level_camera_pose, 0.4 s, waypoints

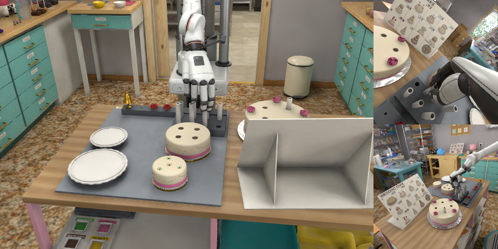R 53 571 1134, 0 100 1, 14 1 -99, 7, tips 22 51 176, 34 79 178, 9 79 178, -14 57 90, -30 56 81. Base. Camera 694, -1 50 87, 100 2 0
R513643534500600501514501401007t500500500i500500500m500500500r500500500l500500500 B500500500

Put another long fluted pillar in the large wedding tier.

R513642534500600501514501401000t501507498i499497498m500497499r500501493l500502494
